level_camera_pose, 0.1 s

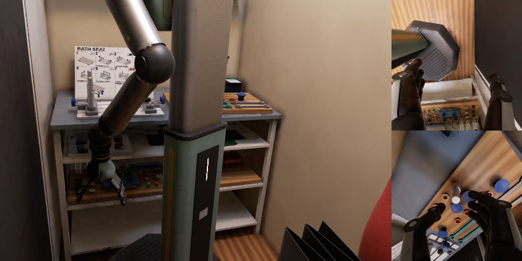R 142 294 1898, 1 100 0, 86 -1 -52, 44, tips 0 -32 145, 23 31 147, 0 30 147, -23 30 146. L -284 630 963, -1 100 -2, -99 -2 -13, 126, tips 0 76 145, 23 -74 147, 0 -74 147, -23 -74 147. Base. Camera 1301, 2 35 94, 100 -6 0
R536573725501600500586499448044t500500500i500500500m500500500r500500500 L429657491499600498401498487126t500500500i500500500m500500500r500500500 B500500500

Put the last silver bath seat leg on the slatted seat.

R535578725501600500586500448044m500499500 L429657491499600498401499487126
